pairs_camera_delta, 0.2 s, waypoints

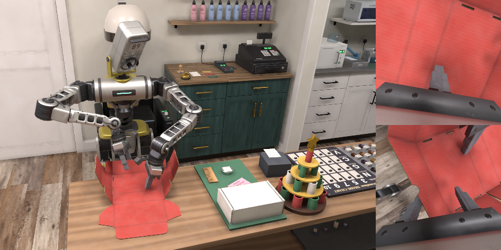R -281 186 1531, 29 94 18, -3 20 -98, 76. L -178 272 1442, -29 89 34, -29 -42 86, 0. Base. Camera 906, 3 -90 -44

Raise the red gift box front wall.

R: position x=+12 y=+11 z=-27 rotation rx=+14.5 ry=+8.5 rz=+6.2 grip=-1 | L: position x=-1 y=+14 z=+9 rotation rx=+0.9 ry=+0.2 rz=-0.1 | base forward=+0 left=+0 turn_left=+0.0
